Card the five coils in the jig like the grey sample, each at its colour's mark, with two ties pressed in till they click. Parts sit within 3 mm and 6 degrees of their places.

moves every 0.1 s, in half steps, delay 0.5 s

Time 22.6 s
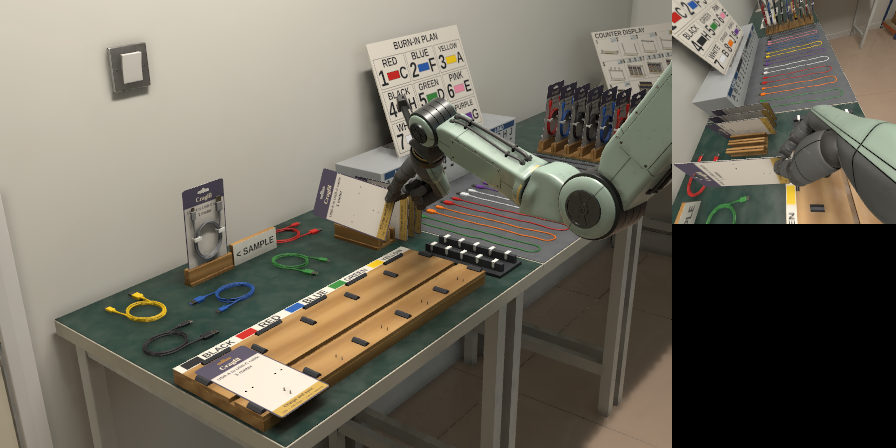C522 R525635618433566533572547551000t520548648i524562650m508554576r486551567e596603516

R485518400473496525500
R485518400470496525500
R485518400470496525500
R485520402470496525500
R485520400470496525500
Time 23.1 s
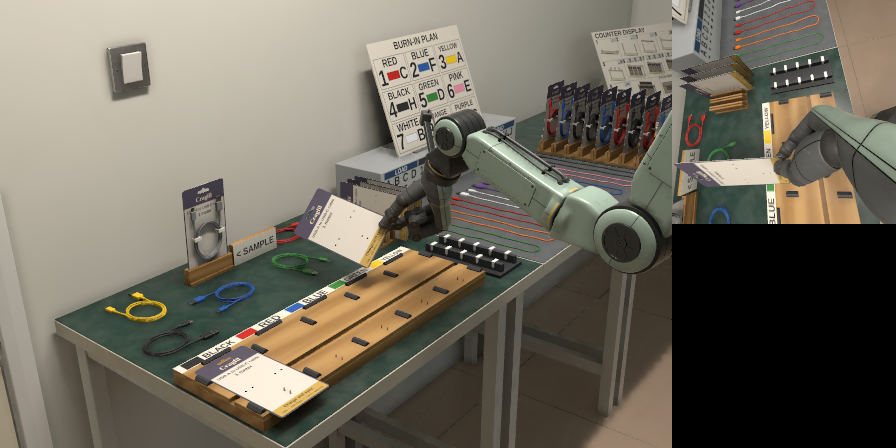C522 R520640587416552516554577534000t520548648i524562650m508554576r486551567e605610503

R485518400469496523500
R486518399468494521500
R485520400468492521500
R485522400468494521500t503514495i501486495
R486538408470494520500
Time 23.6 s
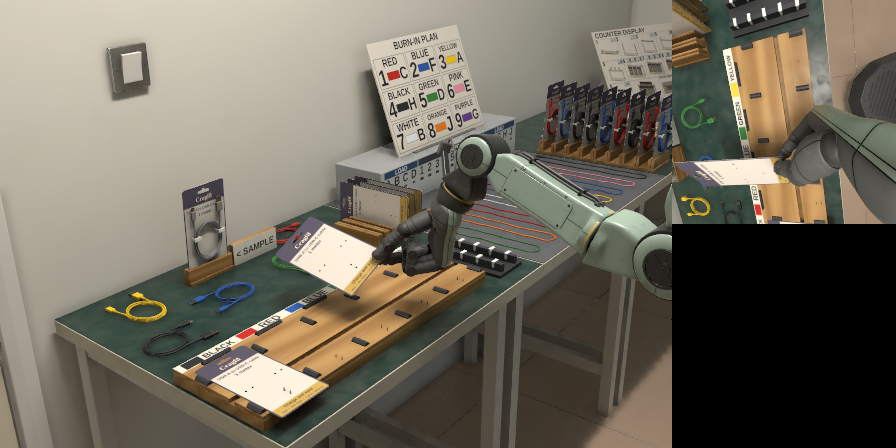C522 R515644559406534502534593511000t520548648i524562650m508554576r486551567e615614490

R488558421474494516500
R493564452482498509500
R497562481
R501540497497498499500
R502516499
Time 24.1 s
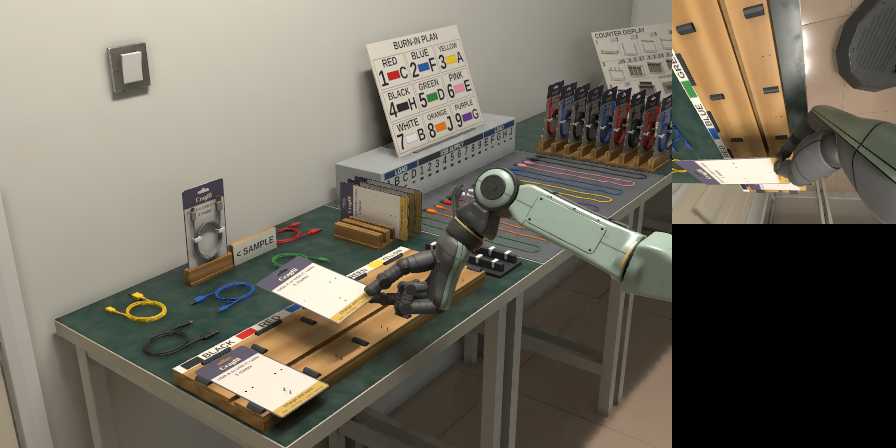C522 R510649534402516491517598487000t520548648i523562650m508554576r486551567e625616480

hold
R500500500
R500502500
R498514501497500499500
R498528501495500496500
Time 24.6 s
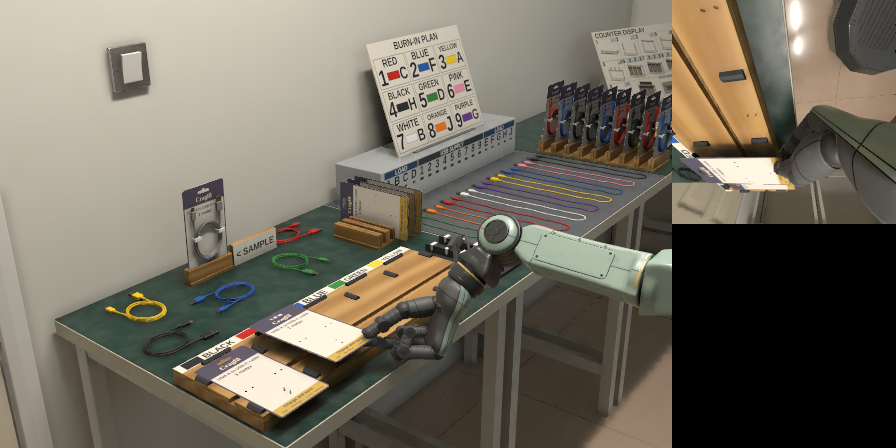C522 R509660527401511488514597480000t520548648i523562650m508554576r486551567e626616479

R498524501495498491500
R497514499495498487500
R498506501496500479500
R500502500495500478500
R500502500495500478500
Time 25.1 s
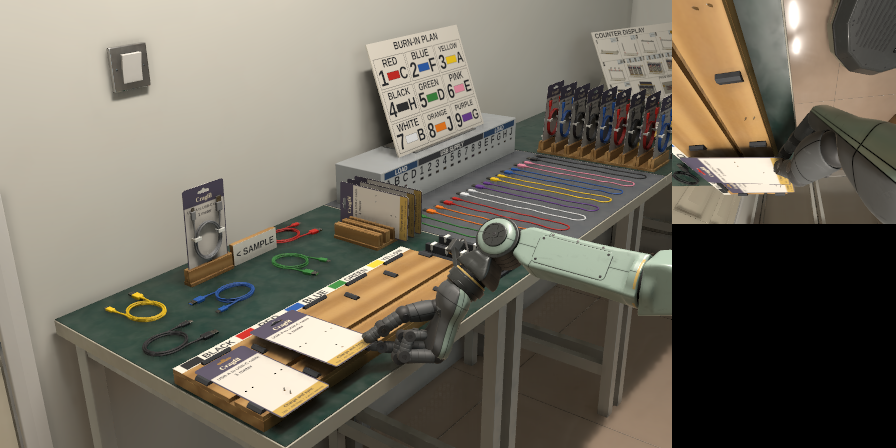C522 R509664527402514488516596478000t520548648i523562650m508554576r486551567e625616480

R498502501497500481500
R498500501496500488500
hold
hold
hold
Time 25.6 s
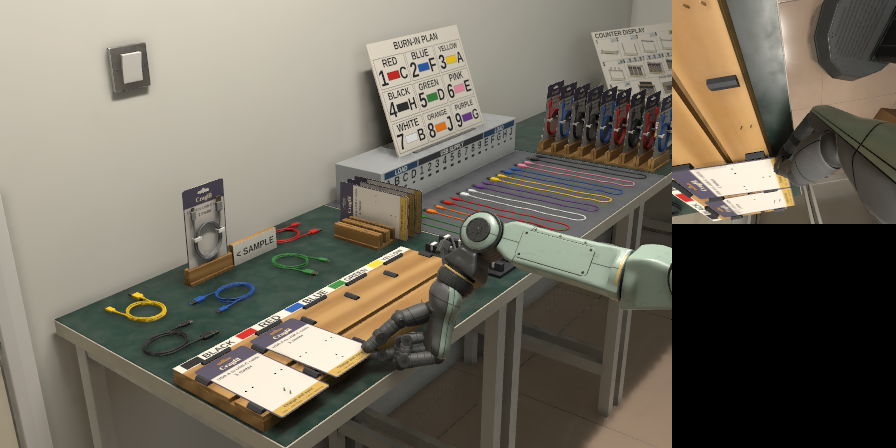C522 R509667527405529486532591474000t520548648i523562650m508554576r486551567e620615484

Rt504511496i502489496
Rt501504499i500496499
Rt500499500i500501500
hold
hold
Rt500501499i499504500
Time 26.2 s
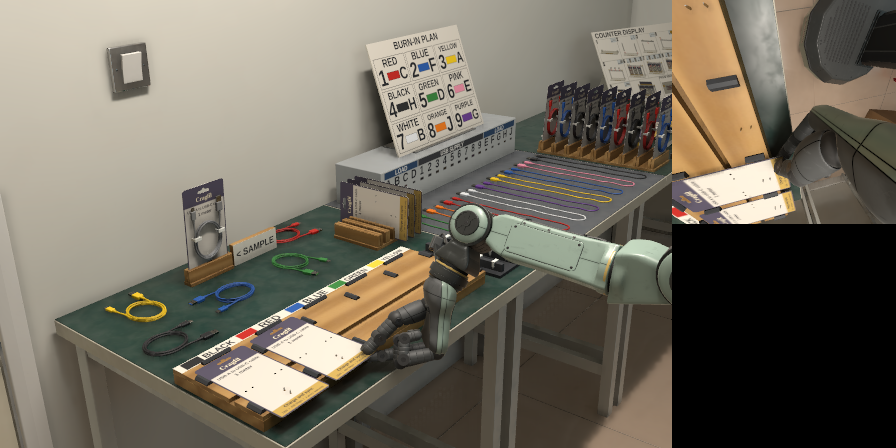C522 R509667527407534486536589473000t520548648i523562650m508554576r486551567e618615485

Rt501500499i499505500
Rt501498499i498511501
Ri499513500
Ri499513500
Ri500503498m500499503r500499502
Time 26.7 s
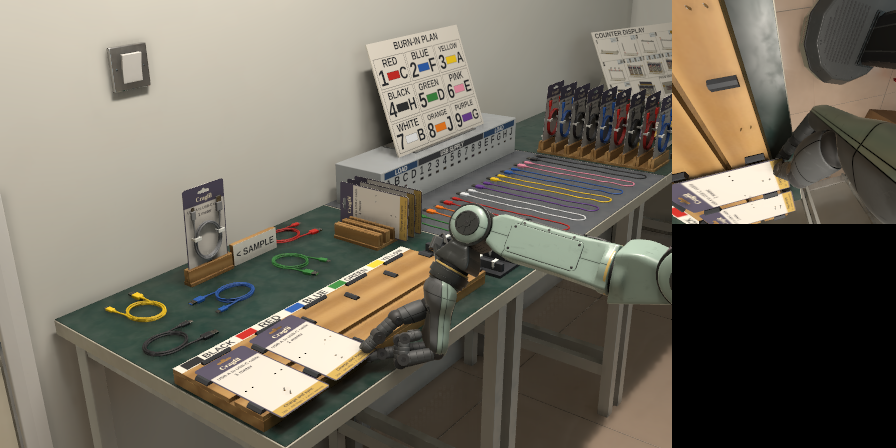C522 R509667527407534486536589473000t519544649i523562650m508554576r486551567e618615485

Rt500501501i500499500m500500502r500499506
Ri500496500m500499508r501497508
Rt500500501m500499505r501498508
Rm500499509r500499506
R502498499m500500506r500500504
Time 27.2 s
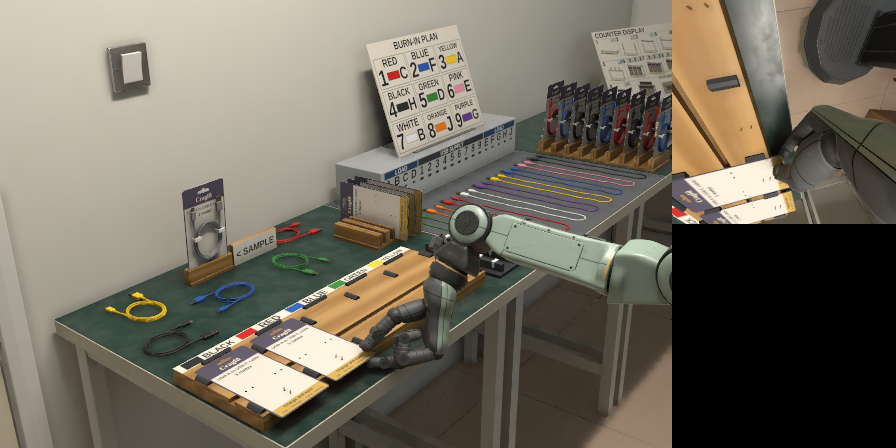C522 R509667527407534486536589473002t520542648i522574650m508554576r486551567e618615486

R506494495m500500505
R517494485
R527492475m500500501r500500501
R525470478505498504500
R515440490510496511500
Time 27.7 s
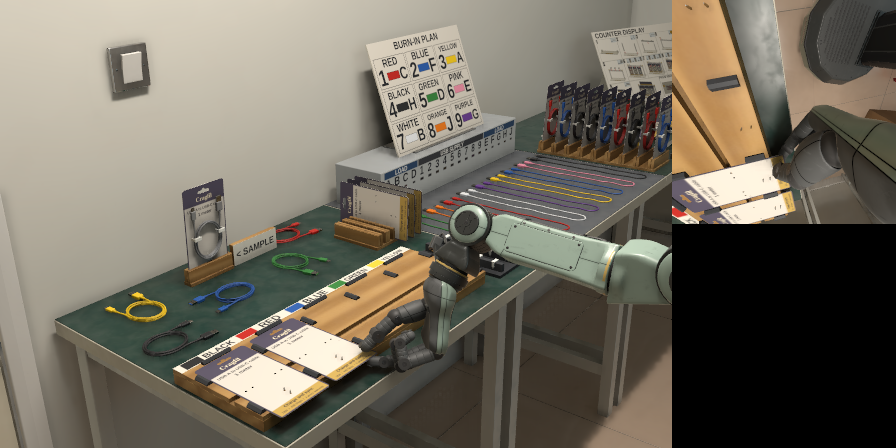C522 R509667527407534486536589473000t520543649i522570650m508552587r486548578e618615485

R509422509514496511500
R508416529520498508500
R514436558525502501500
R520462582529504494500
R522478595531506491500
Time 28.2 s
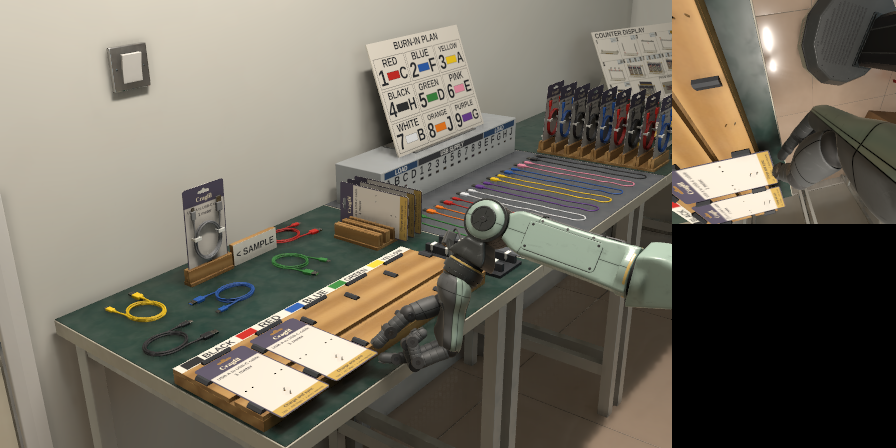C522 R514659523406531486534591477000t520543649i522570650m508552589r487548580e625616480

R522486599532506488500
R522488599531508486500
R524490598530508484500
R522490599530508484500
R522490599531506482500
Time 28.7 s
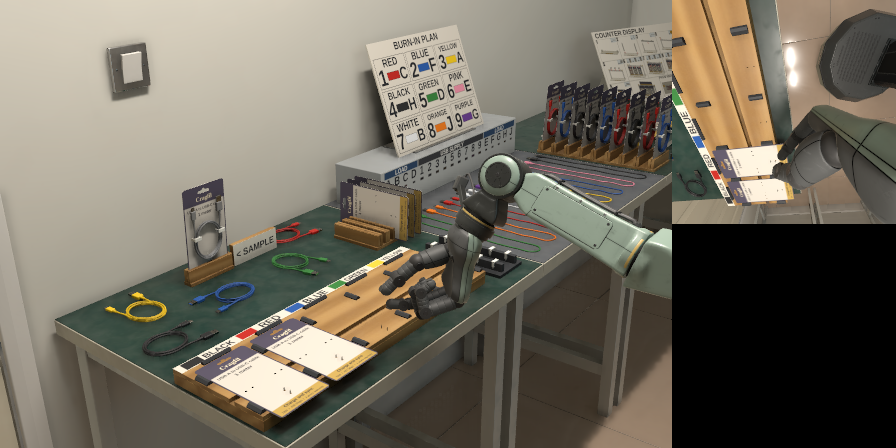C522 R520644543407536497536593502000t520543649i522570650m508552589r487548580e623615482

R522490599530504480500
R522488599530504480500
R522490599529504478500
R522490599529504478500
R522490599529504478500
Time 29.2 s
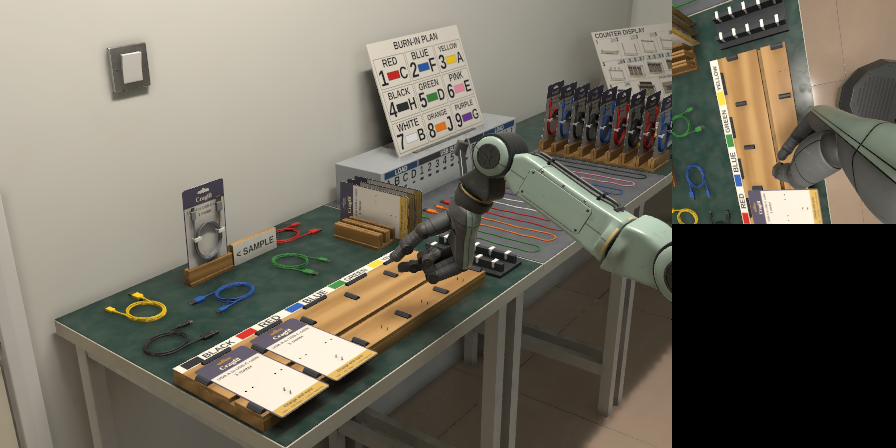C522 R527641571413548513550583525000t520543649i522570650m508552589r487548580e617614489

R522490599528504476500
R522488599526502476500
R522488599525502474500
R522490599525502474500
R521490597524500472500
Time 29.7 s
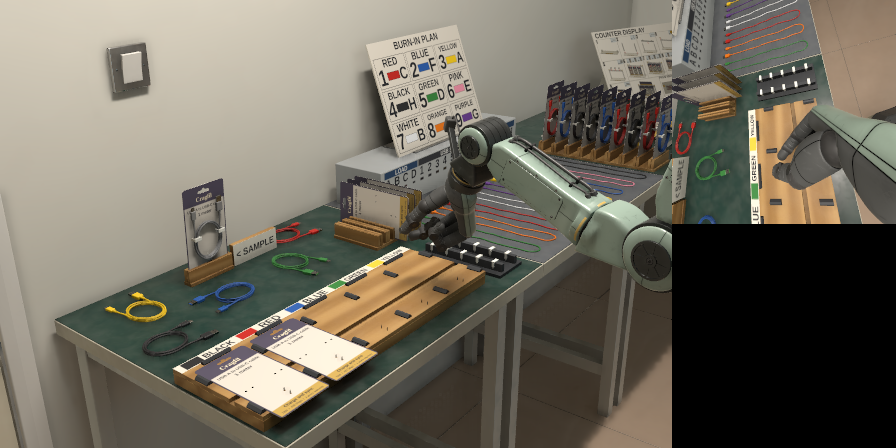C522 R533639596423558528564564542000t520543649i522570650m508552589r487548580e610612499

R521490597523500470500
R521492597524500472500
R511504591521500476500
R498516584519500479500
R486524568512502485500
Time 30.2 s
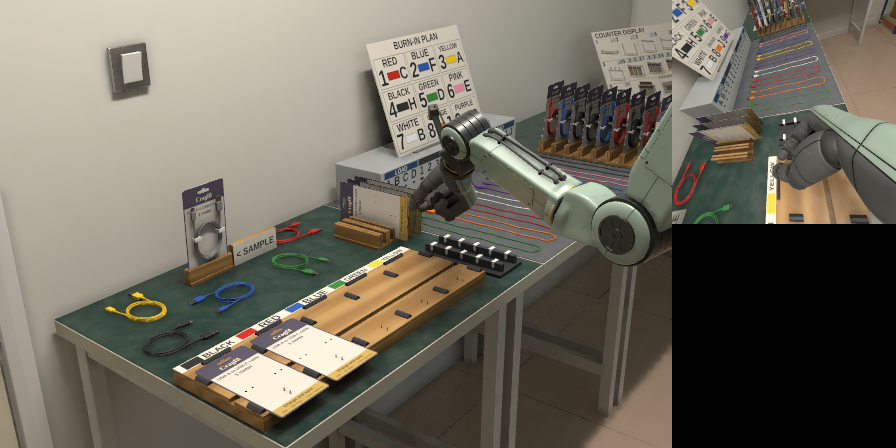C522 R540637624439567542576536554000t520543649i522570650m508552589r487548580e602607512

R477532548507502492500
R482526525
R493512508
hold
hold
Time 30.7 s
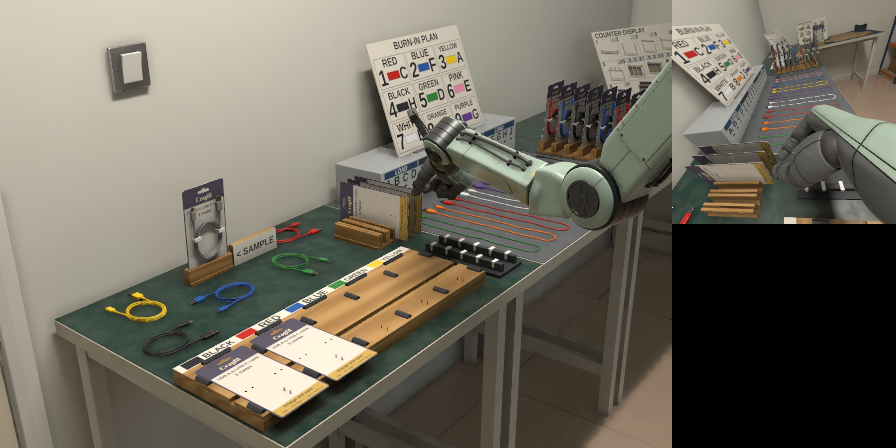C522 R542640648453570553581509558000t520543649i522570650m508552589r487548580e594597526

R498502501
R494510510496500502500
R489518519494500505500
R489518519494500505500
R489518514
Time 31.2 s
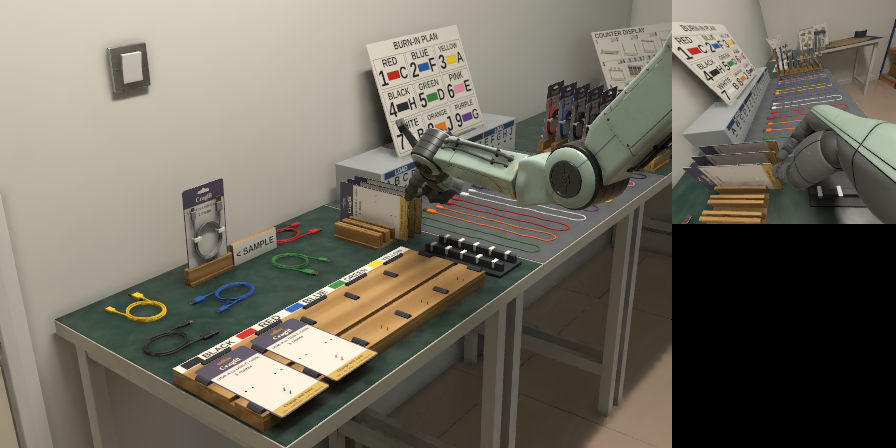C522 R539643651454570555581508558000t520543649i522570650m508552589r487548580e591594530

R488516511
R488512508
R493508504
hold
hold
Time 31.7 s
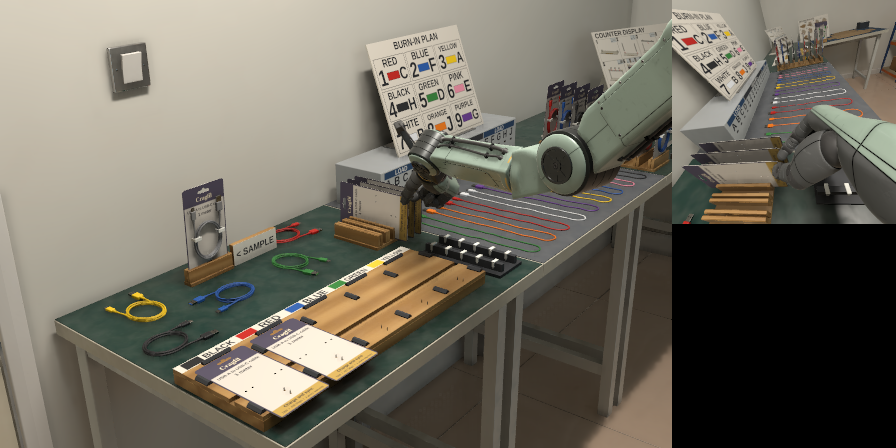C522 R537647655452571552581512558000t520543649i522570650m508552589r487548580e588588535

Ri500501500
Rt500502500i500498500
Rt500505500i501495500
Rt500505500
Rt500505500i501495500
Rt500502499i500498499
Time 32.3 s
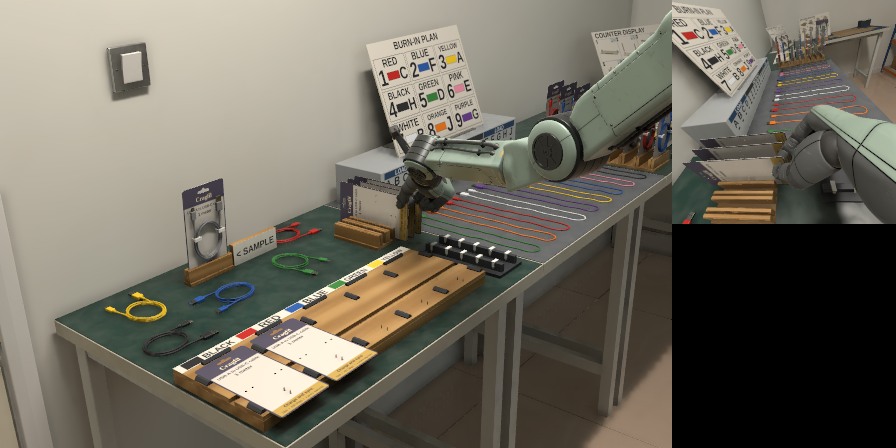C522 R535649656452571552581512558000t520543649i522569650m508552589r487548580e586585538

Rt501507497i501493497m500500499r500500498
Rt501512495i502488495m500500496r500500496
Rt501514495i502486495
Rm500500496r500500496
Rm500500496r500500497
Rm500500496r500500497
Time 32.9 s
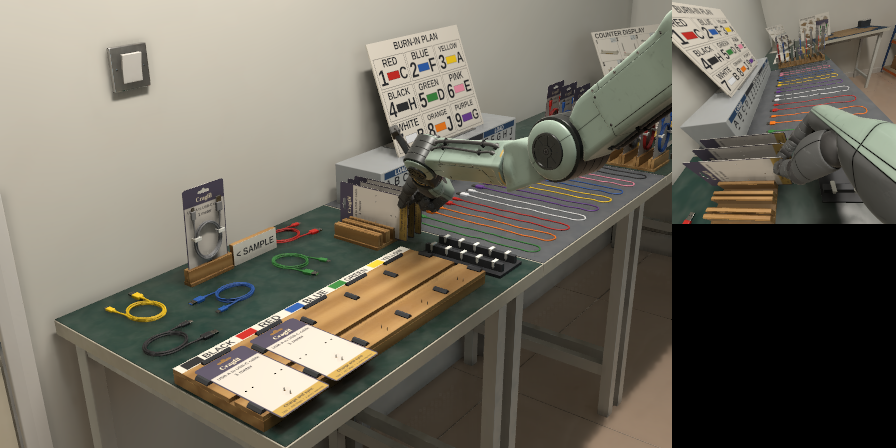C522 R535649656452571552581512558000t520548648i522564650m508552589r487548579e586585538

Rm500500496r500501497
hold
R500496500m500500496r500501497
R500472500
R502446499m500501497r500501497
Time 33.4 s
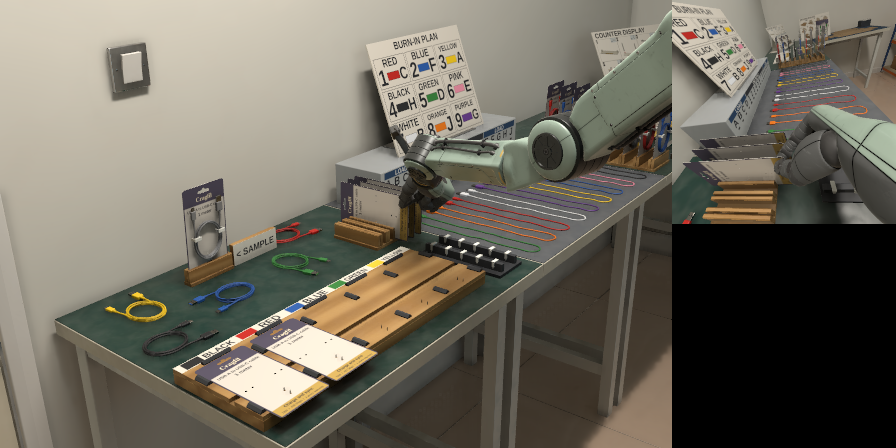C522 R535649656452571552581512558000t519549648i522563650m508552583r487548574e586585538

R502430495499500503500
R500430487496500505500
R498458461489502513500m500501499r500501499
R496486435481504521500
R497506420476504524500
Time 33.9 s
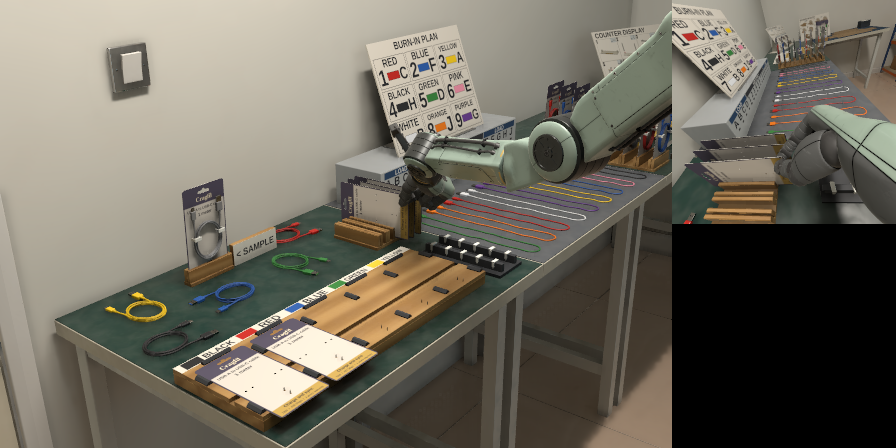C522 R535645656452571552581512558000t519549648i522563650m508553577r487550570e587587536

R498510418474504524500
R498514418473504527500
R498516418473504527500
R497518416473504525500
R497516416473502525500
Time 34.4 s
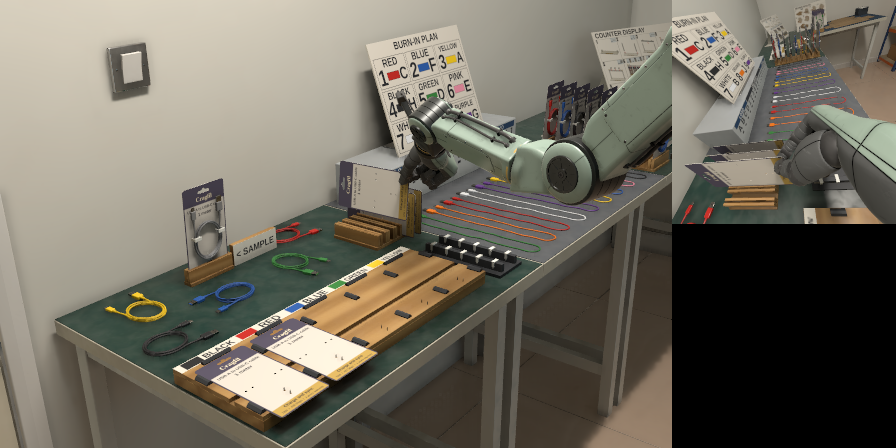C522 R534633645445570546580528554000t519549648i522563650m508554576r486551568e592596528

R499516415473500525500
R499518415473500525500
R497518416471500526500
R497518416471498526500
R497518416473498525500
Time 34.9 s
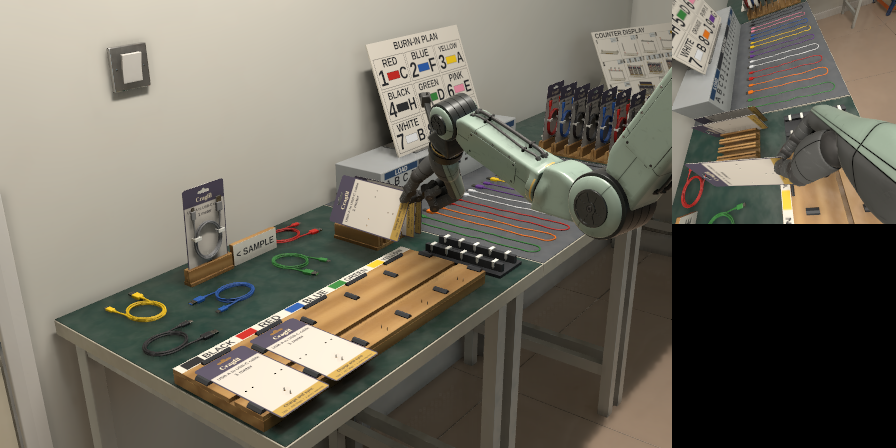C522 R533637619429563531570561538000t519549648i522563650m508554576r486551568e600604517

R498518413473498525500
R498518413473496527500
R498518413473496527500
R496518414473494525500
R496518414473492525500
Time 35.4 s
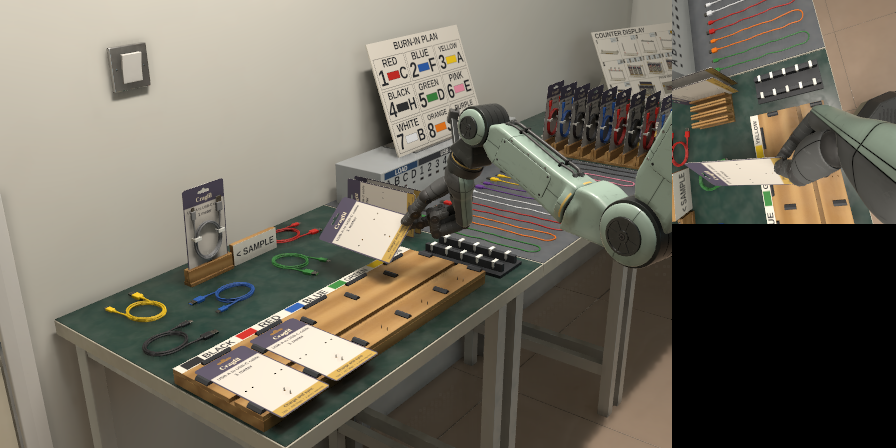C522 R532641594415550517552583519000t519549648i522563650m508554576r486551568e610610505

R496520414473492525500
R496524414473494525500
R497540420474494524500
R498560431479494520500
R499566458486496512500
